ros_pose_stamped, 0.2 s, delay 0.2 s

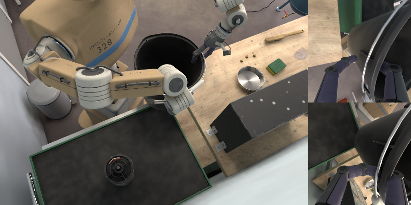R 434 -108 252, -19 29 -94, -51 78 35, 0, tips 0 27 109, 0 36 148. L 434 126 251, -23 -41 -88, -42 -77 47, 18, tips 0 22 144, 0 -13 145. Camera 532 -463 1089, -16 36 -92, 85 53 5
right_pose: {position: {x: 0.4344, y: -0.1084, z: 0.2518}, orientation: {x: 0.282, y: -0.943, z: -0.170, w: 0.049}}
right_gripper: {position: 0.0000}
right_thumb: {thumb_x: 0.0000, thumb_y: 0.0271, thumb_z: 0.1091}
right_index: {index_x: 0.0000, index_y: 0.0365, index_z: 0.1479}
left_pose: {position: {x: 0.4341, y: 0.1265, z: 0.2513}, orientation: {x: 0.940, y: -0.240, z: -0.060, w: 0.236}}
left_gripper: {position: 0.0177}
left_thumb: {thumb_x: 0.0000, thumb_y: 0.0215, thumb_z: 0.1445}
left_index: {index_x: 0.0000, index_y: -0.0128, index_z: 0.1452}

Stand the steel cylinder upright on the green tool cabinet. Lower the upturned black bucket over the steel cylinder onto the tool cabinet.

right_pose: {position: {x: 0.4340, y: -0.1083, z: 0.2532}, orientation: {x: 0.283, y: -0.942, z: -0.175, w: 0.050}}
right_thumb: {thumb_x: 0.0000, thumb_y: 0.0347, thumb_z: 0.0982}
right_index: {index_x: 0.0000, index_y: 0.0160, index_z: 0.1456}
left_pose: {position: {x: 0.4364, y: 0.1308, z: 0.2627}, orientation: {x: 0.950, y: -0.239, z: -0.048, w: 0.195}}
left_gripper: {position: 0.0604}
left_thumb: {thumb_x: 0.0000, thumb_y: 0.0384, thumb_z: 0.1463}
left_index: {index_x: 0.0000, index_y: -0.0388, index_z: 0.1470}
